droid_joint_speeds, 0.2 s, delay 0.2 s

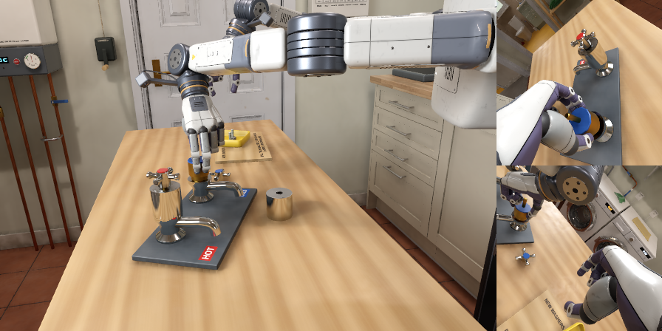R joints 89 33 -77 84 81 -66 11, 649 -84 203, 0 0 -100, 76 65 0, 30, tips 15 15 124, 15 77 125, 6 44 74, -10 40 66, -22 39 60. L joints 90 7 -101 42 80 -115 148, 649 181 95, -1 0 -100, 45 -89 0, 38, tips 15 -20 125, 24 -73 126, 6 -73 126, -10 -41 65, -21 -40 59. Torso joints 707. Base. Camera 412 912 368, 17 -92 -35, -99 -16 -4

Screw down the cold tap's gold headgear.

[0.00, 0.00, 0.00, 0.00, 0.00, 0.00, 0.01, 0.69, 0.000, 0.000, 0.000, 0.000, 0.000, 0.000, 0.000, 0.000, 0.000, 0.000, 0.000, 0.000, 0.000, 0.000, 0.000, 0.21, 0.50, -0.22, 1.25, -0.37, 0.59, -0.79, 0.79, 0.007, -0.073, -0.021, -0.005, 0.035, -0.010, 0.000, 0.036, -0.009, 0.000, 0.000, -0.016, -0.002, 0.000, -0.010, 0.000, 0.000, 0.000, 0.00]
